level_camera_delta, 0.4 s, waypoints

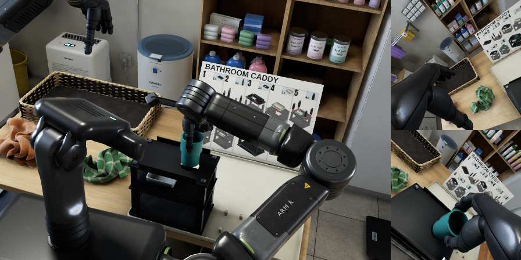R 35 711 912, 0 100 0, 14 0 99, 50, tips 15 15 124, 24 80 125, 6 81 125, -10 43 56, -22 42 51. L -202 472 985, 0 100 0, -23 0 -97, 96, tips 15 12 123, 21 -106 124, 4 -106 125, -13 -107 122, -28 -104 102. Base. Camera 996, 4 59 80, 100 -6 0

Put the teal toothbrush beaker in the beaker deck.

R500505500500501500486t500517497i499492499m500491498r500500500l500500500 L499500500 B500500500
